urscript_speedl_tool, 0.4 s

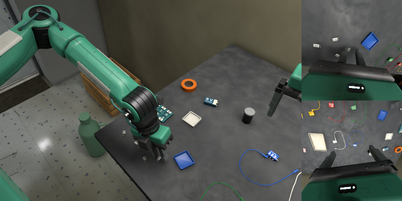R 291 424 314, 0 100 0, -78 0 62, 110. L -3 675 395, 24 96 -15, 81 -28 -52, 25. Camera 1497, -3 73 68, 100 5 0

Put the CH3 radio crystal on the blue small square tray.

speedl(in_tool([0.000, -0.002, 0.000, 0.00, 0.00, 0.00]), a=5) # right
rq_move(0) # right
speedl(in_tool([-0.001, 0.011, -0.013, 0.56, 0.00, 0.00]), a=5) # left
rq_move(196) # left
